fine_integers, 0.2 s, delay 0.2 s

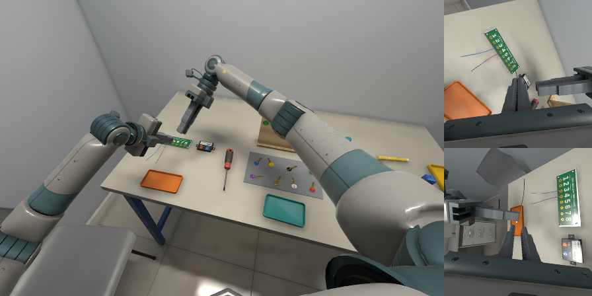R 706 -73 964, -29 65 -70, 51 -51 -69, 16. L 703 -16 937, 50 -50 -71, 31 -66 69, 1. Camera 133 -27 1441, 65 -24 -72, -34 -94 0
70597,-7251,96387,-22123,-7811,808,1591,70319,-1567,93744,23284,6330,4972,117

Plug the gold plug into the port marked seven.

69897,-5606,94713,-22096,-7792,775,1591,70446,-1663,93924,23150,6194,5055,34
